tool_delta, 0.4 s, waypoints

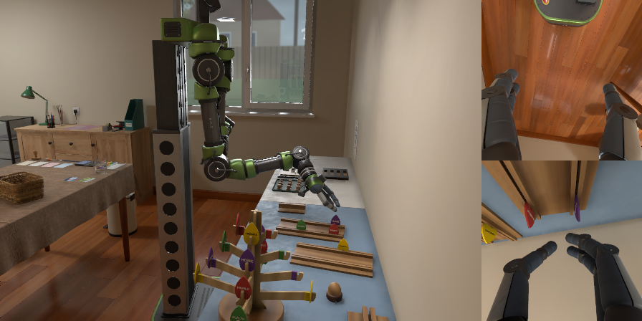R 363 515 1329, 64 74 -19, 33 -4 94, 14, tips 0 -16 145, 12 14 146, -12 15 147. L -154 518 2048, 0 100 0, -100 0 5, 126, tips 0 75 145, 12 -74 147, -12 -74 147. Base. Camera 1404, 0 24 97, 100 0 0

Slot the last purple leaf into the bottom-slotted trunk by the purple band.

R512536511496499497501t500500500i500500500m500500500 L500500500500500500500 B500500500
